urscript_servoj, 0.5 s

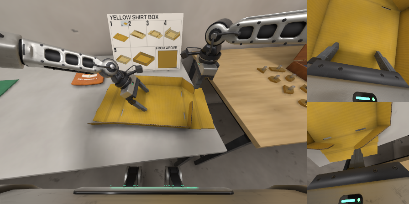R joints 110 40 -117 96 -74 76 -36, 464 -197 82, -3 0 -100, 100 -8 -3, 0. L joints 102 33 -126 98 -45 32 -61, 438 40 18, -3 -61 -79, -100 5 0, 110. Torso joints 334. Base. Head 0 52. Camera 114 0 401, 62 0 -78, 0 -100 0
servoj([1.9176, 0.6944, -2.0472, 1.6675, -1.2960, 1.3276, -0.6222]) # right
rq_move(255) # right
servoj([1.7763, 0.5820, -2.2077, 1.7177, -0.7896, 0.5631, -1.0596]) # left
rq_move(1) # left
set_torso([0.334])
set_base([0.000, 0.000, 0.0000])
set_head([0.0012, 0.8992])

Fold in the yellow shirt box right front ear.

servoj([1.8234, 0.5948, -2.0406, 1.4546, -1.3105, 1.2838, -0.7202]) # right
servoj([1.7637, 0.5688, -2.2213, 1.7058, -0.7991, 0.5469, -1.0519]) # left
rq_move(0) # left
set_base([0.000, 0.000, 0.0003])
set_head([0.0026, 0.8985])
